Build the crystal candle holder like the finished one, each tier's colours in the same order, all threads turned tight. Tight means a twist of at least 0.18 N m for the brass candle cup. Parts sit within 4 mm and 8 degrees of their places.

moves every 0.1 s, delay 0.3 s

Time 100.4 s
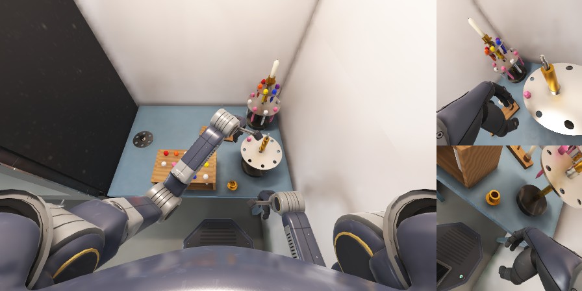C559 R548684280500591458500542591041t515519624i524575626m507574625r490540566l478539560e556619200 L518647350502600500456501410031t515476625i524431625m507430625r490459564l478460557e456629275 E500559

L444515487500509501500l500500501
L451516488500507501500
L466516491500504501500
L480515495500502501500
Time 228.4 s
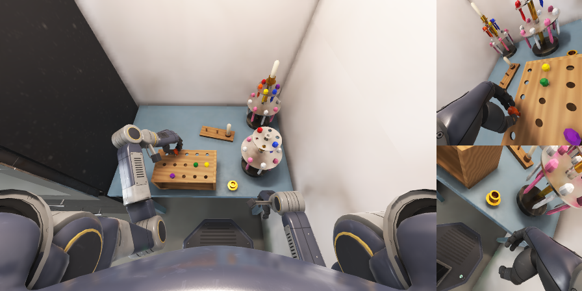C559 R548684280500591458500542591041t515519624i524575626m507574625r490540566l478539560e556619201 L451660340500600500427500431014t515468624i523439625m507439625r490458557l478459551e449635255 E500559

L500478499i500506498e504498511
L506473499
L518468499500499500500
L533465498500497500500
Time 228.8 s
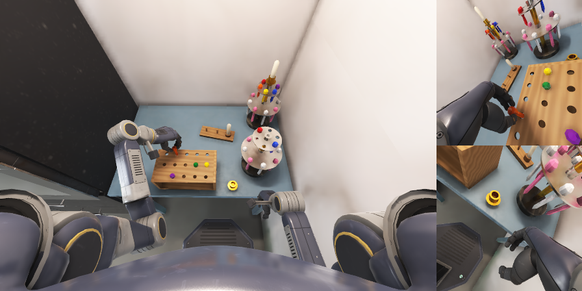C559 R548684280500591458500542591041t515519624i524575626m507574625r490540566l478539560e556619201 L451654339500600500428500431014t515467624i523439625m506439626r490457556l478458551e449634257 E500559

L548466498499496500500
L557468498499495500500
L560470498500494500500
L561472498500493499500
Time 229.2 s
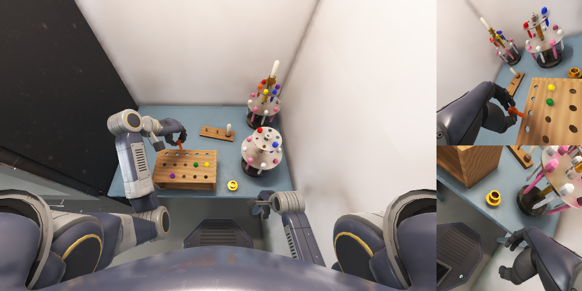C559 R548684280500591458500542591041t515519624i524575626m507574625r490540566l478539560e556619201 L462640339500600500430500429014t515468624i524439625m506439625r490457556l478458551e451633262 E500559

L561474498500493499500
L562476498500493500500
L562477498500493500500
L562478497500493499500
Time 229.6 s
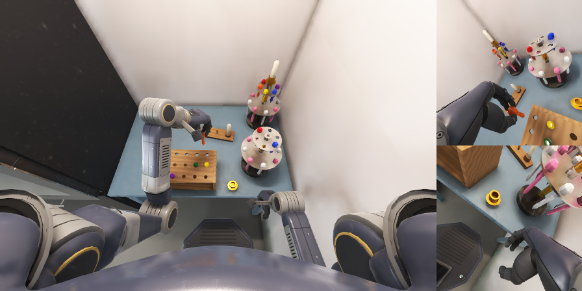C559 R548684280500591458500542591041t515519624i524575626m507574625r490540566l478539560e556619201 L488628339500600500437500422014t515468624i524439625m506439625r490457556l478458551e456631268 E500559

L563479498500493499500
L560482498501494499500
L553485498501496500500
L540492498500497500500
